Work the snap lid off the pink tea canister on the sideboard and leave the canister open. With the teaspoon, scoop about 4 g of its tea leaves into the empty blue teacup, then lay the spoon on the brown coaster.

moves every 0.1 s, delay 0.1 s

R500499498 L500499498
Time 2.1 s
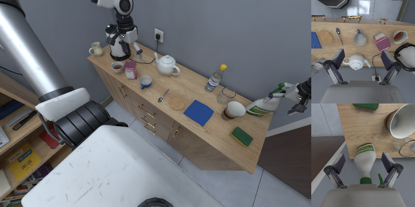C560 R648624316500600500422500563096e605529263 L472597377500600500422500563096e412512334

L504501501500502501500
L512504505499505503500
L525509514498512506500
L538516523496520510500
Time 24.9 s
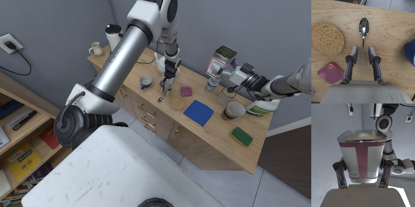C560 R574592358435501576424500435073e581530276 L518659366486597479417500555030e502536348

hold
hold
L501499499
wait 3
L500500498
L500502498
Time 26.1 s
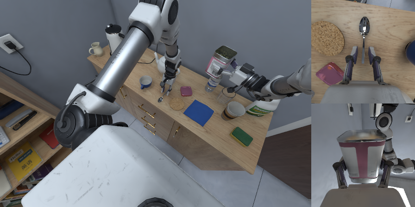C560 R574592358435501576424500435073e581530276 L518661366486597479417500555030e503538349

L499505498
L499505498
L500504499
L500503499
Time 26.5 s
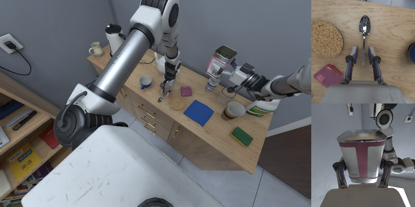C560 R574592358435501576424500435073e581530276 L518664366486597479417500555030e504540349

L500502499
R500499498 L500499499
hold
hold
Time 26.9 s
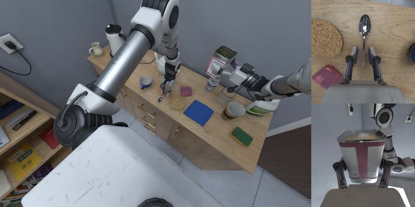C560 R574592358435501576424500435073e581530277 L518665366486597479417500555030e504541350

hold
L500499498
hold
L500499498500500500470
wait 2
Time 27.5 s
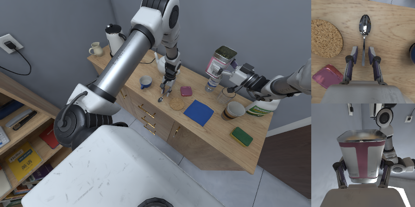C560 R574592358435501576424500435073e581530276 L519665366486597479417500555028e504541349

hold
hold
hold
R500498500501500499500 L499494500
R500499503501499497500 L499489500500499500500
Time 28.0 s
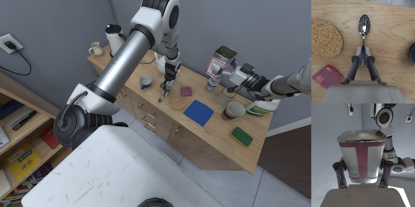C560 R574592358435501576424500435073e581530276 L518664366486597478417500555006e504541349

R500499507502498494500 L500483501500497500500
R501499510502498491500 L503480502500494500500
R501499514503498488500 L507480502501486500500
R502499518504497485500 L512482502502478500500
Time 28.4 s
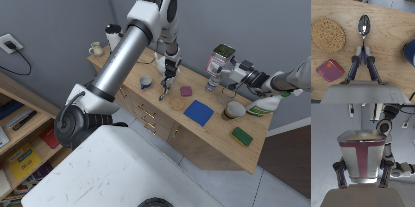C560 R575592362433505574426509433073e581531277 L519658367488597478413500550006e502537349

R502499520505496483500 L516482503502471499500
R503500520505496483500 L519479506503466499500
R503501518505496483500 L519476507503464499500
R502501516505496483500 L518473508503463500500
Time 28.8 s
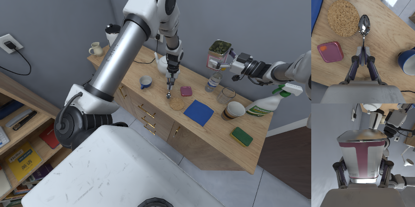C560 R575593371431516570435529430073e581534278 L526650369497598478400499510006e501531347

R502501514505497483500 L517472508503463500500
R502501513505497484500 L516470507503463500500
R502502512505496483500 L515467507503463501500
R502503510505496483500 L513465506503463501500
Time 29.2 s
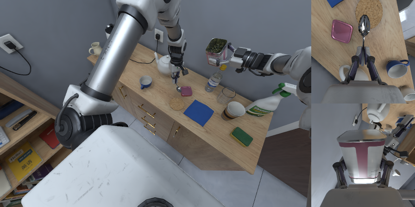C560 R576594377432528568448548429073e582537280 L533639373507598484409500459006e499524343

R502504508505496483500 L512463504502464502500
R501503506505496483500 L510461502502464502500
R501503505505496483500 L508458501502463502500
R502503504505497484500 L507456499502463502500
